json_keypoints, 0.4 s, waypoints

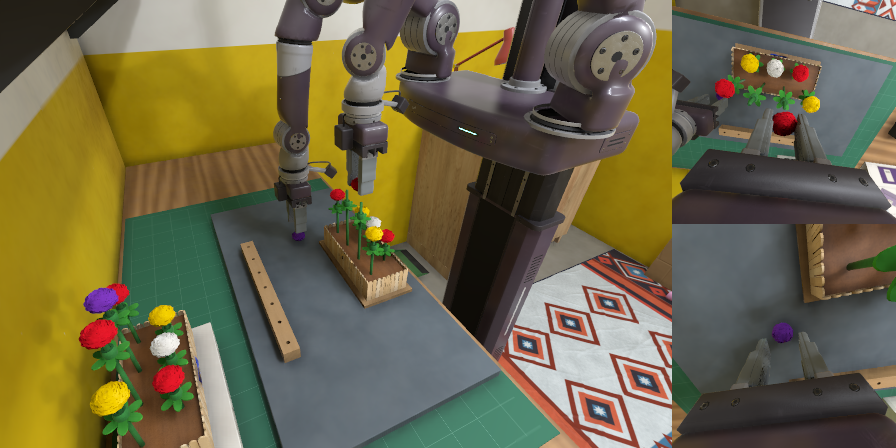R 416 -167 72, 1 0 -100, 2 100 0, 41. L 346 19 255, -1 1 -100, 1 100 1, 32. Base. Camera 643 526 564, -36 -74 -57, -90 44 0
{"right": {"points": [414.2, -167.1, 192.3, 415.1, -197.4, 72.3, 416.1, -136.4, 72.3]}, "left": {"points": [347.4, 18.4, 375.4, 346.5, 45.5, 255.6, 346.1, -6.6, 255.1]}, "base": [0.0, 0.0, 0.000]}

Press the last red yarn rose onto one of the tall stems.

{"right": {"points": [412.9, -168.9, 169.8, 414.0, -199.2, 49.7, 414.5, -138.2, 49.9]}, "left": {"points": [343.1, 18.0, 356.8, 342.0, 29.7, 236.9, 341.8, 8.5, 236.7]}}
